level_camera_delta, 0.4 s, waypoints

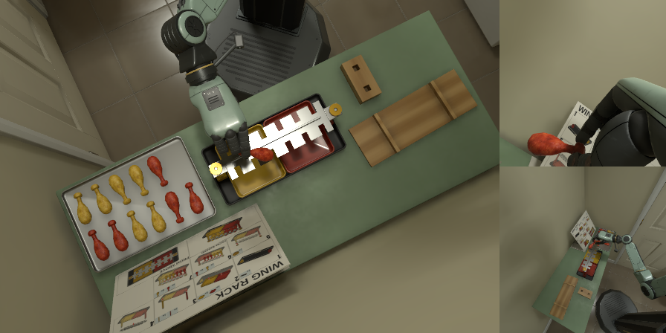R -30 928 149, 22 82 -53, 32 -57 -76, 5, tips 20 40 148, 21 73 150, 8 54 76, -13 52 67. Base. Camera 2028, -1 99 12, 100 1 0

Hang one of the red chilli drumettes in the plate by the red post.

R595527470492447534495t502518494i503482493m500499501r500500500 B500500500
